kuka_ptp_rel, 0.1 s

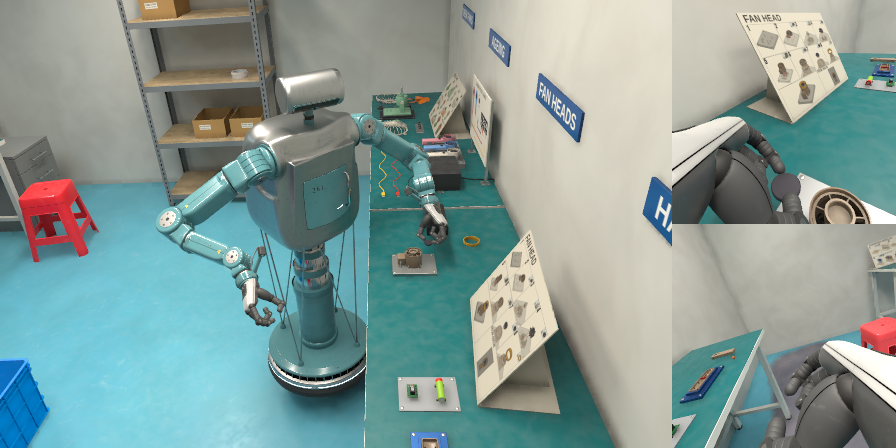R joints -35 56 26 124 4 -35 131, 458 -463 148, 78 38 -50, 44 -90 0, 17, tips 17 24 106, 17 69 107, 7 44 74. L joints 21 53 -34 125 36 -49 70, 459 167 85, 6 -58 -81, -100 -9 0, 14, tips 17 -26 107, 18 -66 108, 6 -44 63. Torso joints 283. Base. Camera 1395 -1030 1045, -66 56 -50, 67 74 -7

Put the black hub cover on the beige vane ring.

L: PTP_REL {A1 -0.10, A2 -0.04, A3 0.00, A4 0.11, A5 -0.16, A6 -0.06, A7 0.09}
L: GRIP(0.0)
